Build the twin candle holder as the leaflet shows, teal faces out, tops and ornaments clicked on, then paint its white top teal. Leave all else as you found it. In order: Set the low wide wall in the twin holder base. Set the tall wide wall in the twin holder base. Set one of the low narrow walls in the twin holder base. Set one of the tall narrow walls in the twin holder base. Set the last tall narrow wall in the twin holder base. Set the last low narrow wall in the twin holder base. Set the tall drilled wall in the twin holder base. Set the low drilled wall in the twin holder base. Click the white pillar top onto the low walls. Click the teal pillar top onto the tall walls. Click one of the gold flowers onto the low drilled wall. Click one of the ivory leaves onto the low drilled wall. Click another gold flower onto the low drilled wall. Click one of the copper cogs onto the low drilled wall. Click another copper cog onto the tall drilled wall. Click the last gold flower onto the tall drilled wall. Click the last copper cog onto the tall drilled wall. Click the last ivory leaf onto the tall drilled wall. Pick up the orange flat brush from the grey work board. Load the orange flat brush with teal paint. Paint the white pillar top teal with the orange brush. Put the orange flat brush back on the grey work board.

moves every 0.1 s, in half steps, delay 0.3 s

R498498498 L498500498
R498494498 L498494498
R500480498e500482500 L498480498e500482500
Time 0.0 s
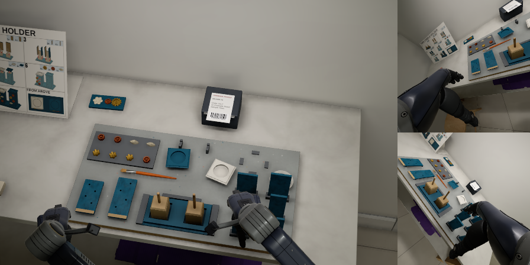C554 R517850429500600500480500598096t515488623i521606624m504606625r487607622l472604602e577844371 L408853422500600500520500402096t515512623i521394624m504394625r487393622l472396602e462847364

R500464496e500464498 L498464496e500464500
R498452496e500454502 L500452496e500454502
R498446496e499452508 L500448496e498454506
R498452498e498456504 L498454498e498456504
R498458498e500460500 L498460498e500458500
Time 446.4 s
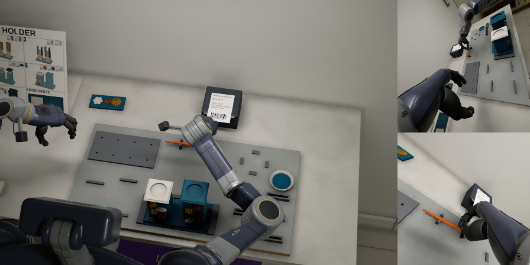C554 R491890522498600500519500598000t514549620i522553624m510556625r490542557l479538554e533850432 L391852497500600501409500458060t514491624i524416625m506416625r490460566l479461560e327849445

R502500498
Rt502502498i502508502m497499499r500498507l500501505
Rt501478503i502513502m497510501
Ri502513502m497510501
Ri501507501m498508501
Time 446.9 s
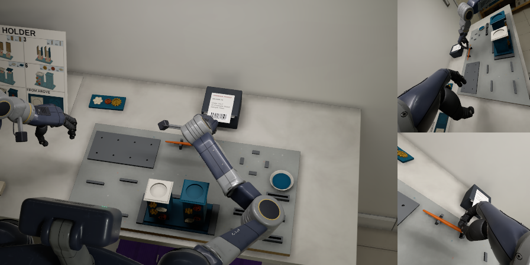C554 R491889521498600500519500598000t514549620i522553624m510556625r490542557l479538554e533850432 L391851497500600501409500458060t514491624i524416625m506416625r490460566l479461560e327849445

Rt500493501r500500502l500501501
Rr500500502
Rr500500502
Rt500501501i499499500m500499500
hold
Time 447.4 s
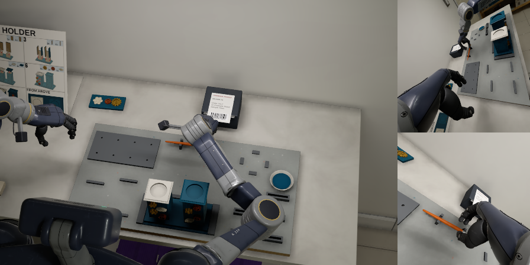C554 R491889521498600500519500598023t515528623i524566626m506566626r490541564l479539559e533850432 L391852497500600501409500458060t514491624i524416625m506416625r490460566l479461560e327849445

hold
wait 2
R502504498t500501500i500499500m500499500
R502508498502498500500
R502510500
R500510500500496500500e500500500
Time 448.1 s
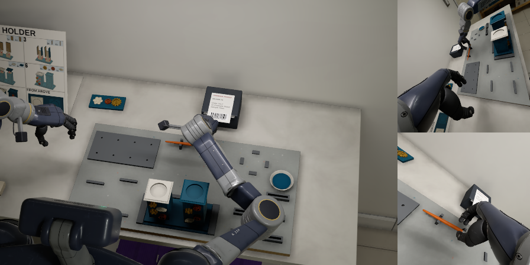C554 R491889521498600500519500598022t515529625i523565626m506565626r490540566l478539560e533850432 L391852497500600501409500458060t514491624i524416625m506416625r490460566l479461560e327849445

R500512498
R502510498500498500500
R500510498500496500500
R500510498
R500512498500498500500
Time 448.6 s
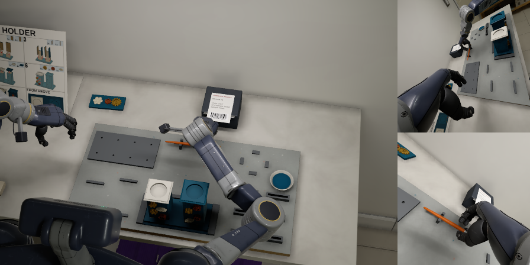C554 R491893522499600500516500599020t515529625i523564626m506564626r490540566l478539560e534851431 L391852497500600501409500458060t514491624i524416625m506416625r490460566l479461560e327849445

R502510498500496502500
hold
R500500498
hold
hold
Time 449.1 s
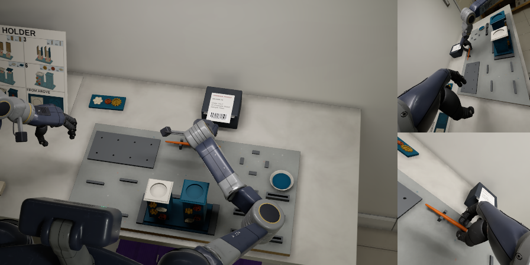C554 R492896522498600500513500599020t515529625i523564626m506564626r490540566l478539560e534853430 L391852497500600501409500458060t514491624i524416625m506416625r490460566l479461560e327849445

Rt500505500i500494500m500495500
Ri500493500
R502498498t500505500i500493500m500494500
Rt500505500i500493500m500494500
Rt500505500i500493500m500494500
Rt500500499i500498499m500494500
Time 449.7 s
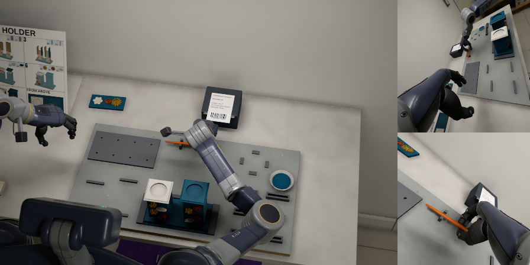C554 R491896522498600500513500599013t515533625i524560626m506561626r490540566l478539560e534853430 L391852497500600501409500458060t514491624i524416625m506416625r490460566l479461560e327849445

Rt500504499i499494498m500498499
Rt500509497i498493497m500497498r500500499l501500498
Rt501513496i499493497m500497497r500500497
Ri499494497l501500497
Rt501511497r500500497
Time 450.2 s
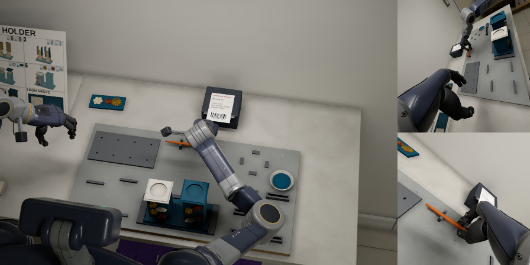C554 R492896522498600500513500599007t515534625i524555627m506555627r490540566l478539560e534853430 L391852497500600501409500458060t514491624i524416625m506416625r490460566l479461560e327849445

Rr500500497l501500497
hold
Rt501516495i498493497m500496498r500500497l500500498
Rt503529488i496486494m499490495r500501498l500501498
Rt506542477i494479489m499483490r500501498
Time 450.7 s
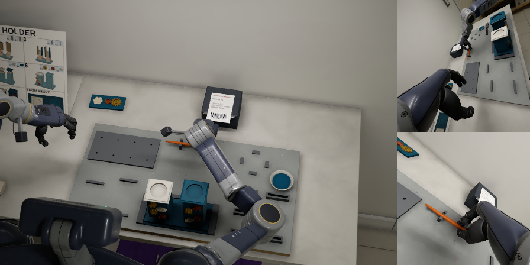C554 R492896522498600500513500599005t515534625i524554627m506554625r490540562l479539556e534853430 L391852497500600501409500458060t514491624i524416625m506416625r490460566l479461560e327849445

Rt506544474i494477487m499482489r500501498l500501498
hold
Rt506542475i493476487r499501498l500501498
hold
Rm500482489l502497502
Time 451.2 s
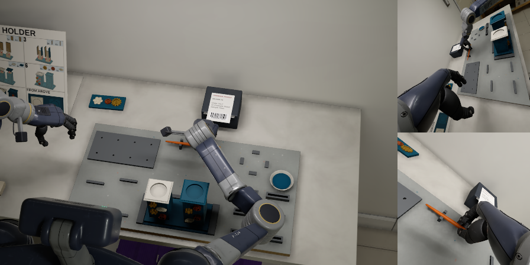C554 R491896522498600500513500599003t515536624i524554627m505554625r490541558l479541553e534853430 L391852497500600501409500458060t514491624i524416625m506416625r490460566l479461560e327849445

Ri494479490
hold
Rt506541476
hold
hold
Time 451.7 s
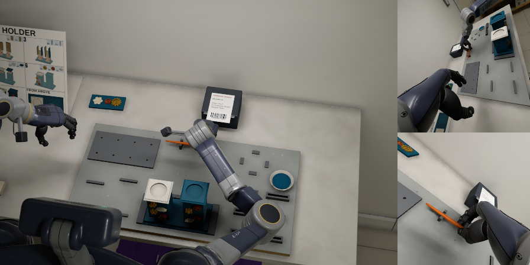C554 R492896522498600500513500599003t515537624i525555626m506554625r490542557l480539553e534853430 L391852497500600501409500458060t514491624i524416625m506416625r490460566l479461560e327849445

hold
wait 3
R500486498
R500472498
R500468498
R502474498
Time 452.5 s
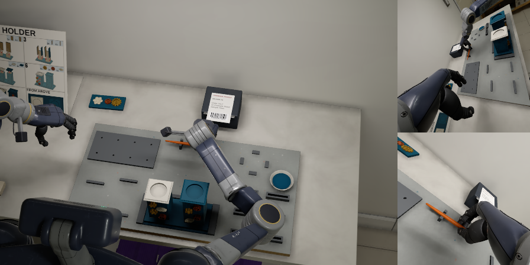C554 R491895522498600500513500599003t515537624i524555626m506555625r490542557l480538553e534853430 L391852497500600501409500458060t514491624i524416625m506416625r490460566l479461560e327849445

R502484498
R500494498
hold
hold
hold
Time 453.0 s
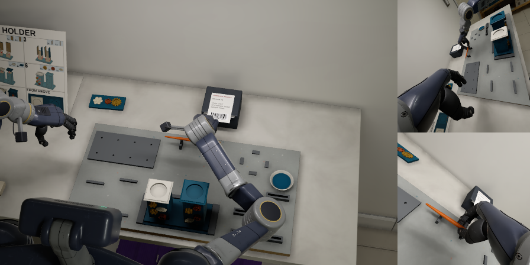C554 R492889522498600500513500599003t515537624i524555626m506555625r490542557l480538553e534851431 L391852497500600501409500458060t514491624i524416625m506416625r490460566l479461560e327849445

R521488490499502506500e514494489
R543478482497502515500e528496474
R568474471493504526500e535508459
R582476460490504532500e537516448
R591480454490504534500e538514442
R593482452490506534500
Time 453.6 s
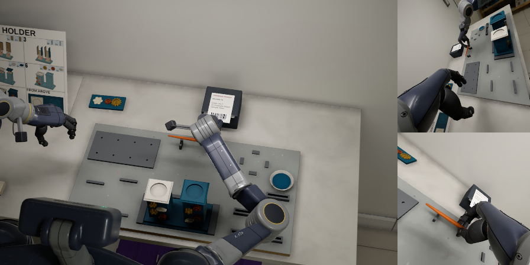C554 R496887520493600499514502599003t515537624i524555626m506555625r490542557l480538553e537850428 L391852497500600501409500458060t514491624i524416625m506416625r490460566l479461560e327849445

R593486452490506534500
R593490452491504536500
R593492452489504537500
R591496452488504535500e512496479
R586502457490504532500e510490486
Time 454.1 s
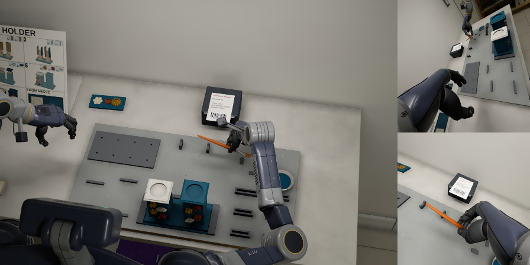C554 R519882508462592491516516597003t515537624i524555626m506555625r490542557l480538553e546854413 L391851497500600501409500458060t514491624i524416625m506416625r490460566l479461560e327849445

R576506463491504528500
R556510473494504522500
R535512481496502513500
R517508491497500507500
hold
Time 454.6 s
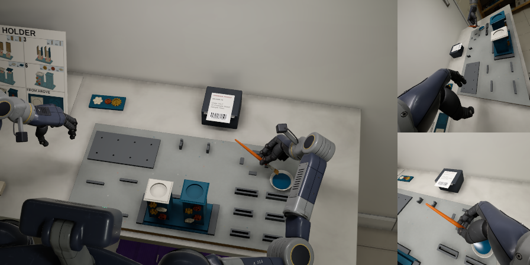C554 R542881496434574485512530595003t515537624i524555626m506555625r490542557l480538553e549854407 L392851497500600501409500458060t514491624i524416625m506416625r490460566l479461560e327849445

hold
hold
hold
hold
R498498498
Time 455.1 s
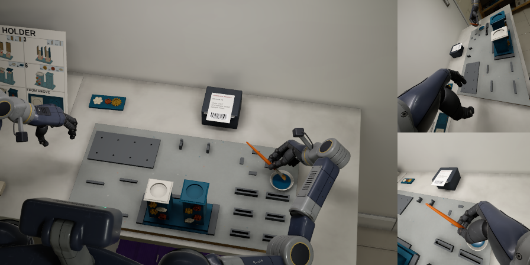C554 R547883494429569484510533594003t515537624i524555626m506555625r490542557l480538553e549854408 L392851497500600501409500458060t514491624i524416625m506416625r490460566l479461560e327849445

hold
R498500498
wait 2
R499496496506496499500
R500492492514492499500
R502492487520486498500
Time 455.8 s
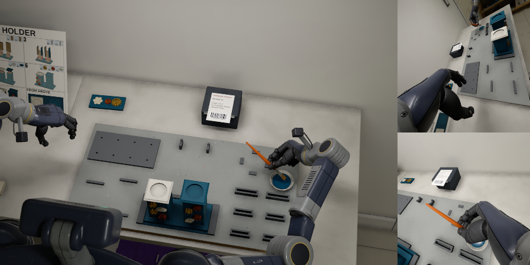C554 R546883494429569484511533594003t515537624i524555626m506555625r490542557l480538553e549854408 L392851497500600501409500458060t514491624i524416625m506416625r490460566l479461560e327849445

R501494484524482498500
R499494482526480499500
R499494482526480499500
R499494482526480499500
R496496480526480499500
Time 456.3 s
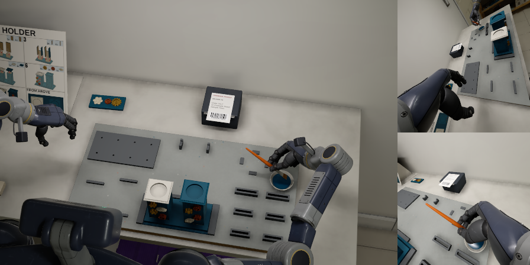C554 R547882492432572487500517599003t515537624i524555626m506555625r490542557l480538553e549857406 L392851497500600501409500458060t514491624i524416625m506416625r490460566l479461560e327849445

R497498482524480499500
R497498484522482500500
R498500488516488499500
R499500492510492500500
R499500494
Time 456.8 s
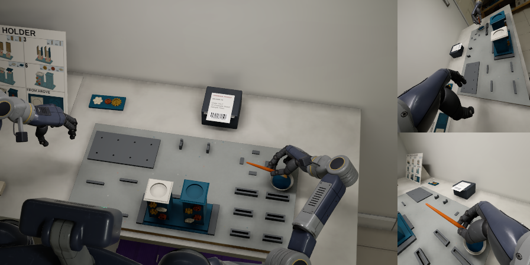C554 R547881488434575493481493598003t515537624i524555626m506555625r490542557l480538553e548862402 L392851497500600501409500458060t514491624i524416625m506416625r490460566l479461560e327849445

R499500496502498500500
hold
R498498498
hold
hold
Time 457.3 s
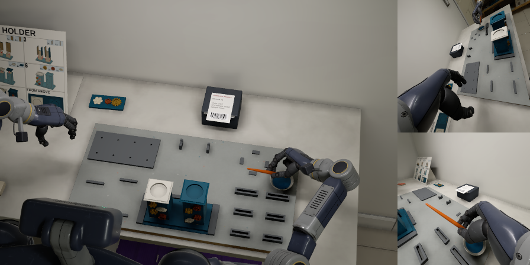C554 R547881487435576495475486596003t515537624i524555626m506555625r490542557l480538553e548863402 L392851497500600501409500458060t514491624i524416625m506416625r490460566l479461560e327849445

R502514500e502496502
R504528499
R502526498
R496518499
R493510497
R491506496
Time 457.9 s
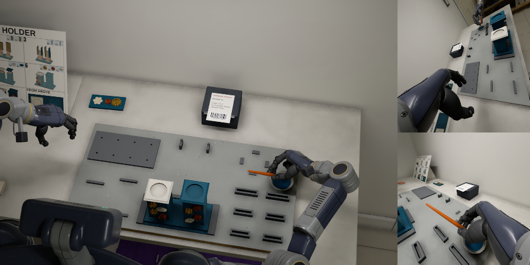C554 R547885487435576494475486596003t515537624i524555626m506555625r490542557l480538553e548863402 L392851497500600501409500458060t514491624i524416625m506416625r490460566l479461560e327849445

R489502494
R486500492
R486498492
R489498494
R491498496
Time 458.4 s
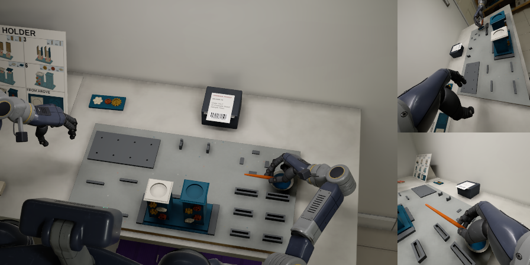C554 R545888486435576495475486596003t515537624i524555626m506555625r490542557l480538553e547866401 L392851497500600501409500458060t514491624i524416625m506416625r490460566l479461560e327849445

hold
hold
hold
R500482498
R498464498
R483454497500498500500
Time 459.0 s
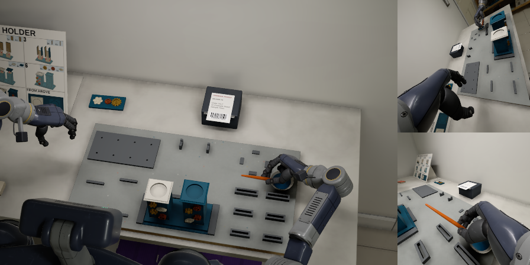C554 R543888485435576495475486596003t515537624i524555626m506555625r490542557l480538553e546868399 L392851497500600501409500458060t514491624i524416625m506416625r490460566l479461560e327849445

R465452496500496500500
R442450493500496500500e500502490
R420446489502494500500e500506488
R408446485502492500500
R405448483500492500500
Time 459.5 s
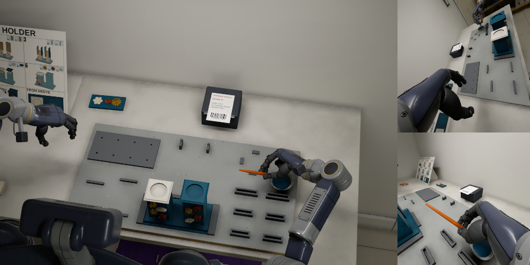C554 R540879485435576494474486596003t515537624i524555626m506555625r490542557l480538553e547866399 L392851497500600501409500458060t514491624i524416625m506416625r490460566l479461560e327849445

R405450483500492500500
R405452481500492500500e497500507
R404454477500492500500e500498508
R404456475502492500500e499496514
R402460476502490500500e497496519
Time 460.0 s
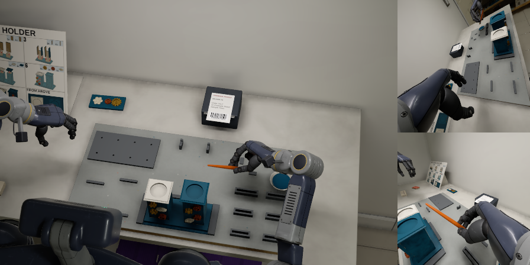C554 R516865481437577490468486594003t515537624i524555626m506555625r490542557l480538553e546869397 L391851497500600501409500458060t514491624i524416625m506416625r490460566l479461560e327849445

R403462473500490500500e496492523
R403466470500492500500e495492525
R402472466500492500500e495492525
R403478461500492500500e493494526
R406486457502492500500e492498524
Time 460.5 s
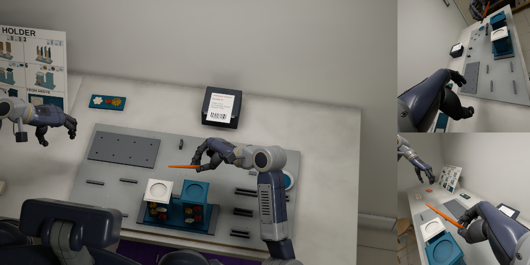C554 R489854475439578485460486590003t515537624i524555626m506555625r490542557l480538553e546867401 L391851497500600501409500458060t514491624i524416625m506416625r490460566l479461560e327849445

R417506450502494500500e490510510
R435520449500494500500e487522498
R459524457500494502500e488524490
R478524468500496500500
R491514483500498500500
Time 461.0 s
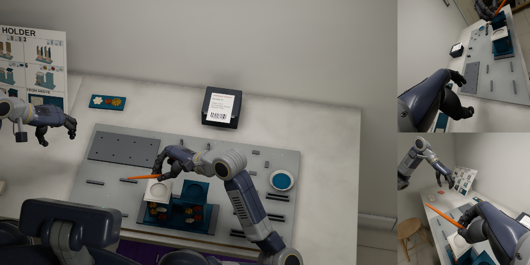C554 R463850464441578481453486587003t515537624i524555626m506555625r490542557l480538553e544867406 L391852497500600501409500458060t514491624i524416625m506416625r490460566l479461560e327849445

R499504494
hold
hold
hold
R511486514498502500500
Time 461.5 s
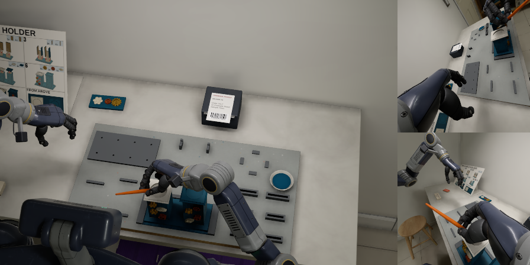C554 R457855457441578480451486586003t515537624i524555626m506555625r490542557l480538553e542871404 L391851497500600501409500458060t514491624i524416625m506416625r490460566l479461560e327849445

R522472530494506499500
R543472543491508498500
R562478549489510498500
R578492548489512498500
R586506545489512498500e514482489
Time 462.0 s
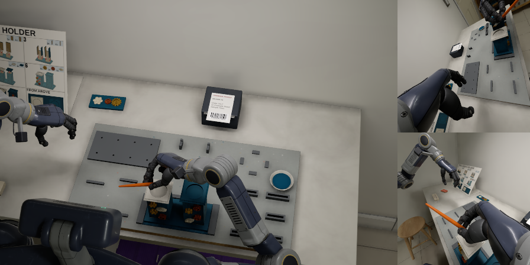C554 R461851461441578479453489588003t515537624i524555626m506555625r490542557l480538553e543868406 L391851497500600501409500458060t514491624i524416625m506416625r490460566l479461560e327849445

R589516538487512498500
R590524534487512498500
R589528532489512498500
R587532530489512498500
R586534526489512496500e509488492
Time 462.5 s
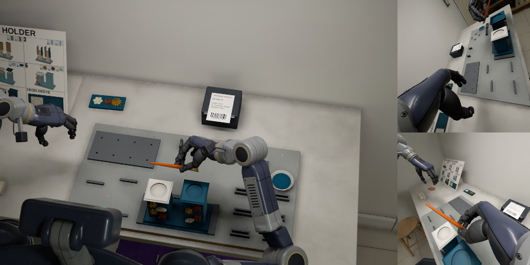C554 R483852474440576476463500593003t515537624i524555626m506555625r490542557l480538553e547862406 L391851497500600501409500458060t514491624i524416625m506416625r490460566l479461560e327849445

R588536524489512496500e509486494
R588538524489512498500e508486499
R586540522489512498500
R585540521489512496500
R585542521487512496500
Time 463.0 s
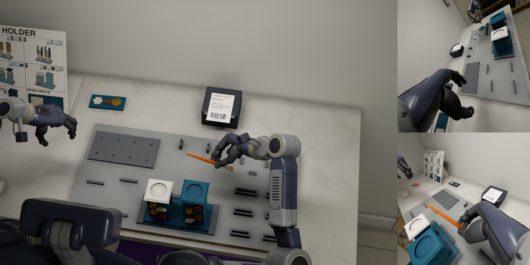C554 R507861483438575475474510596003t515537624i524555626m506555625r490542557l480538553e549860403 L391852497500600501409500458060t514491624i524416625m506416625r490460566l479461560e327849445

R583546519487512496500
R581546517489512498500
R576544514491510498500e500474522
R567540510491510498500
R550532505493508497500
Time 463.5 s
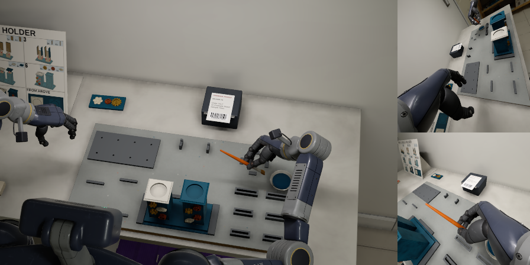C554 R531874489437573473485522596003t515537624i524555626m506555625r490542557l480538553e549856406 L392851497500600501409500458060t514491624i524416625m506416625r490460566l479461560e327849445

R533522502495504497500
R516510501
R502502500500502498500
hold
hold
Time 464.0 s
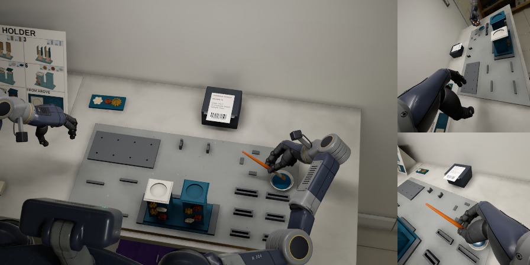C554 R546883491436572473491529595003t515537624i524555626m506555625r490542557l480538553e549851412 L392851497500600501409500458060t514491624i524416625m506416625r490460566l479461560e327849445

hold
R504514497
R506528497
R500526498
R496518499
